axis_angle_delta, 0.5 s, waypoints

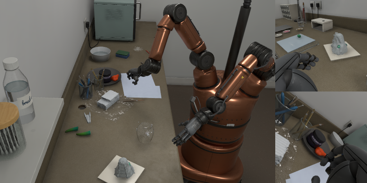R 197 -546 125, -9 -20 -98, -61 -76 21, 14, tips 14 21 90, 14 58 92, 5 36 62, -8 34 55. L 549 -236 117, -7 -70 -71, -100 9 1, 81, tips 12 19 99, 18 -97 100, 3 -98 101, -11 -98 98. Camera 1496 -216 957, -81 -18 -56, -25 97 4

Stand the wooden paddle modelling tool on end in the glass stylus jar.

right position: -0.8 6.7 -7.4; rotation: -0.23 -0.74 -0.63 28.1; gripper: 1.4; thumb: 0.0 0.0 0.0; index: 0.0 0.0 0.0; middle: 0.0 0.1 -0.1; ring: 0.0 0.0 0.0
left position: 0.0 0.0 0.0; gripper: 8.0; thumb: 0.0 0.1 0.1; index: 0.0 0.0 0.0; middle: 0.0 -0.1 -0.1; ring: 0.0 0.0 0.0
